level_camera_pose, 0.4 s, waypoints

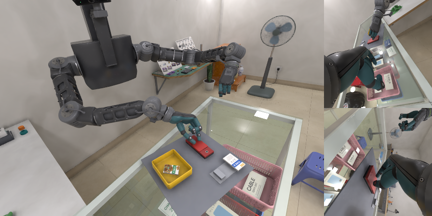R 95 442 451, 41 64 -65, 85 -2 52, 5, tips 15 33 124, 15 61 126, 6 44 74, -10 40 66. L 280 390 705, 0 100 0, 52 0 86, 24, tips 16 -20 106, 17 -74 108, 6 -44 74, -10 -40 66. Base. Camera 475, -5 53 85, 100 10 0
R524611363541564435585498552005t500500500i500500500m500500500r500500500 L570597426500600500552500586024t500500500i500500500m500500500r500500500 B500500500

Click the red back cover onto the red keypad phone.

R524614362542564436585498553004m500500499 Lr500500499
